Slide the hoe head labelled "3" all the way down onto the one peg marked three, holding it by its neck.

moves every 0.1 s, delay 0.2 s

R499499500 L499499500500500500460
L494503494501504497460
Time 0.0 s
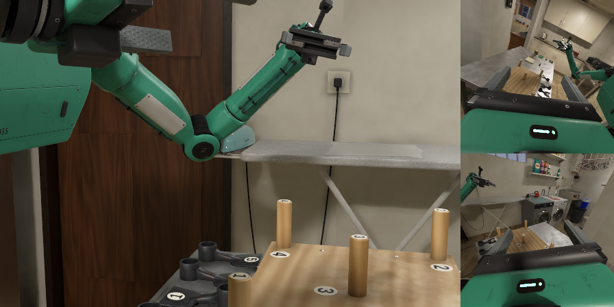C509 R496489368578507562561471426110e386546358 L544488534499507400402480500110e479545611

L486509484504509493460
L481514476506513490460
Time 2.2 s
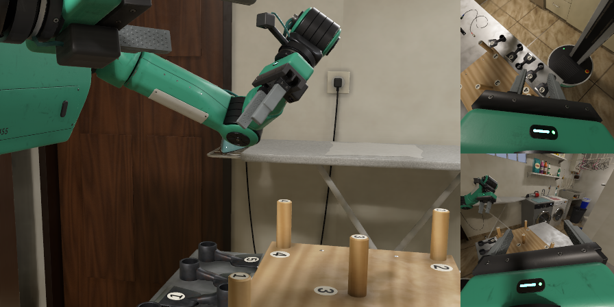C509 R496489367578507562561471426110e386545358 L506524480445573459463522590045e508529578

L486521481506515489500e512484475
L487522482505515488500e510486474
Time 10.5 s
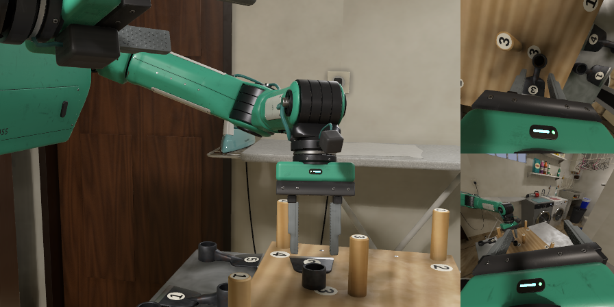C509 R496489367578507562561471426110e386545358 L531568443498597475400500508046e513524547

L499508500
hold
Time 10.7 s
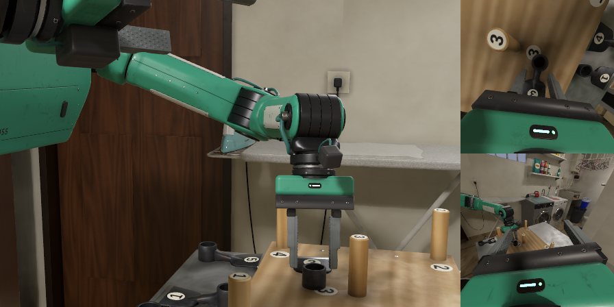C509 R496489367578507562561471426110e386545358 L531572442498597475400500508046e513525547

hold
hold
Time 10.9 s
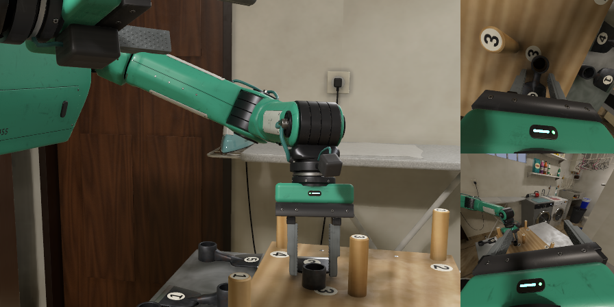C509 R496489367578507562561471426110e386545358 L531574442498597475400500508046e512525547

L499499501499500500460
L499499501499500500460
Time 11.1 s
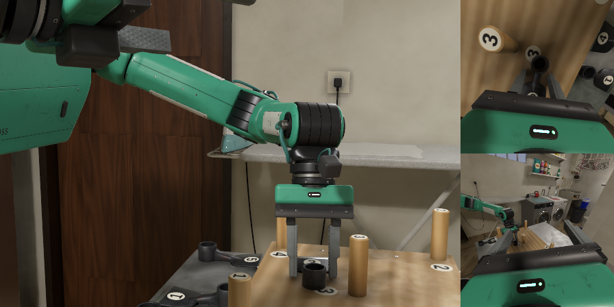C509 R496489367578507562561471426110e386545358 L531574442498597475400500508046e512525547

L499499502500500500467
hold
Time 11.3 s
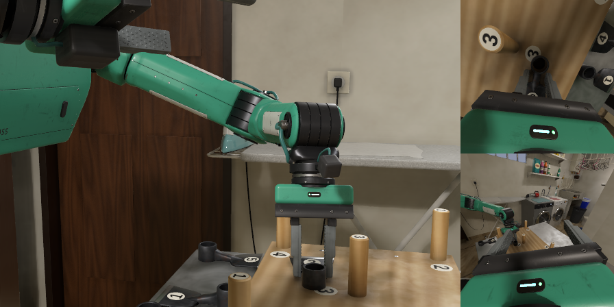C509 R496489367578507562561471426110e386545358 L530574442498597474400500508023e512526547

L500499501
hold
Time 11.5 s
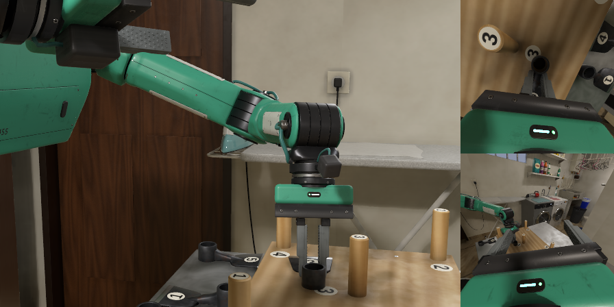C509 R496489367578507562561471426110e386545358 L531574442498597474400500508016e512526547

L500496501
L499487501
L499475501
L500462501
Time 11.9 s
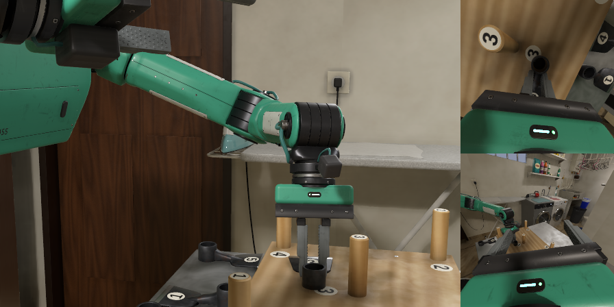C509 R496489367578507562561471426110e386545358 L531574442498597474400500508016e512525547

L502455502
L506454502501499500500
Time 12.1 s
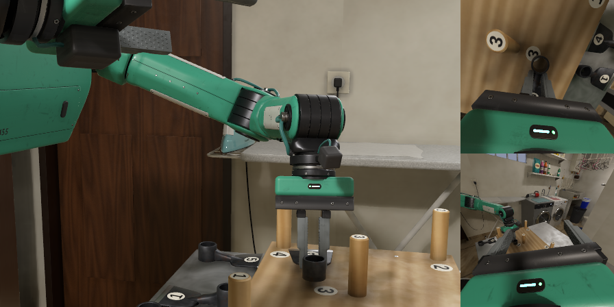C509 R496489367578507562561471426110e386546358 L531568442498597474400500508016e514522547

L513459503
L521470504
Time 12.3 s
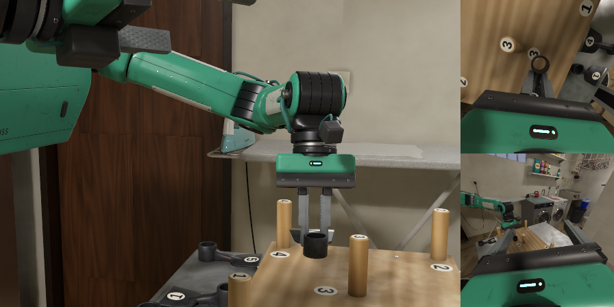C509 R496489367578507562561471426110e386545358 L531560442498597474400500508016e515519547

L526484505
L525496505
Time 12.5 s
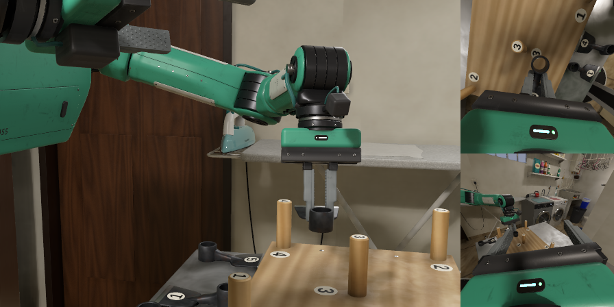C509 R496489367578507562561471426110e386545358 L533552442498597475400500507016e516514546

L520500504
L511501503
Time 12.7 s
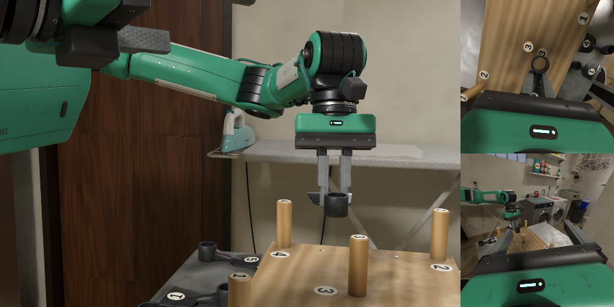C509 R496489367578507562561471426110e386545358 L540548443497597475400499507016e517511545

hold
hold
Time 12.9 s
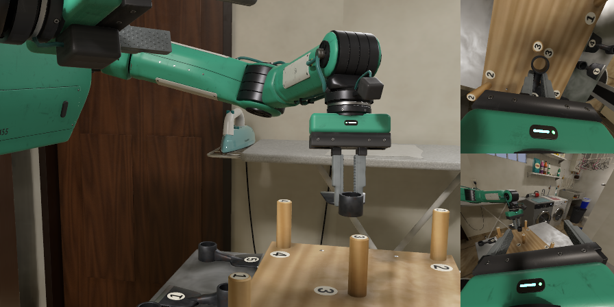C509 R496489367578507562561471426110e386545358 L544549444497597475400499507016e517511545

hold
L498499493
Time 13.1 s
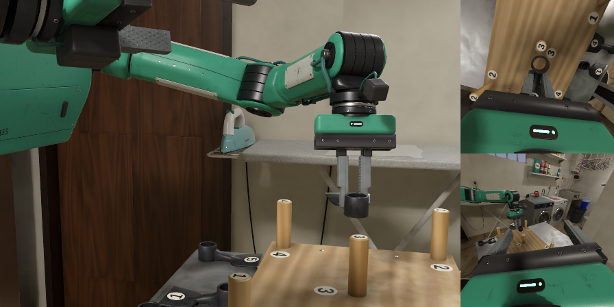C509 R496489367578507562561471426110e386545358 L545549444498597475400500507016e517511545

L498500485501500500500
L497502482
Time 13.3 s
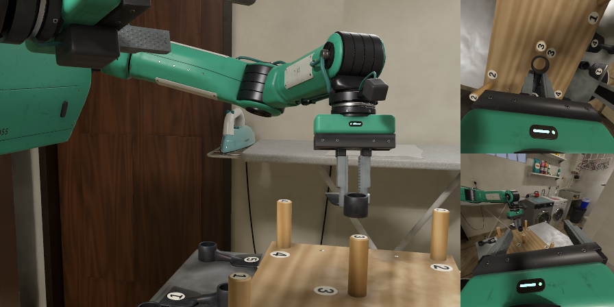C509 R496489367578507562561471426110e386545358 L545549444498597475400500507016e517511545

L498505484
L498506490
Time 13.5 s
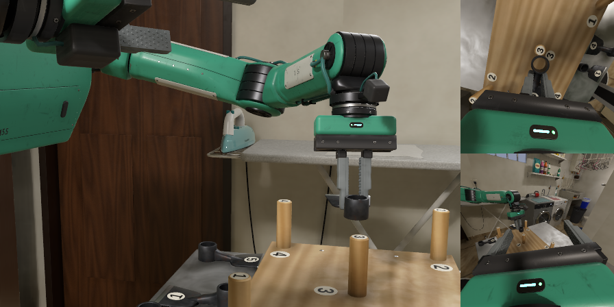C509 R496489367578507562561471426110e386545358 L544549440497597476400499507016e517510539

L499506495
L499505499
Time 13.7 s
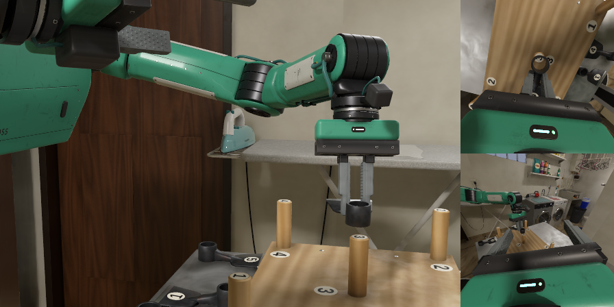C509 R496489367578507562561471426110e386545358 L544551437498597476400499507016e516510537

L499505501
L499505501
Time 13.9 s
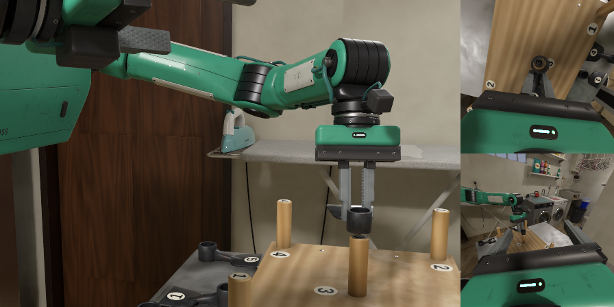C509 R496489367578507562561471426110e386545358 L544552435498597476400499507016e516511536

L499506501
L499506501
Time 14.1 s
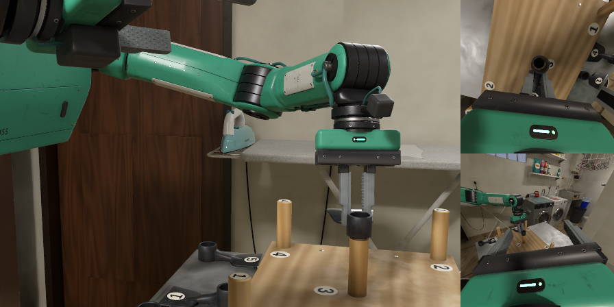C509 R496489367578507562561471426110e386545358 L544554435498597476400499507016e516512536

L499507502
L499508501e496509498
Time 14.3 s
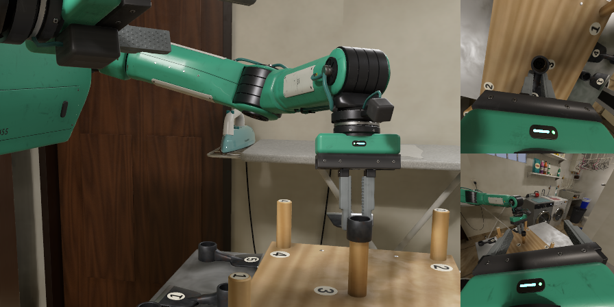C509 R496489367578507562561471426110e386545358 L544556435498597476400499507016e515513536

L499511501e496510498
L499514501
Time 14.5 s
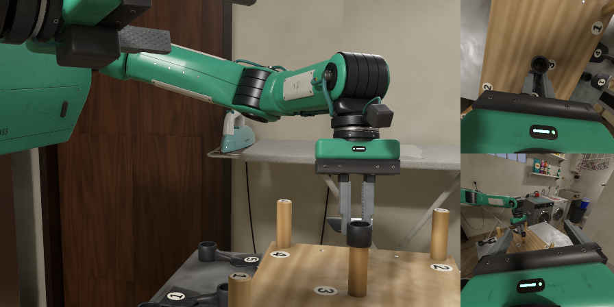C509 R496489367578507562561471426110e386545358 L544557435498597476400499507016e515514536

L499517501
L499518501
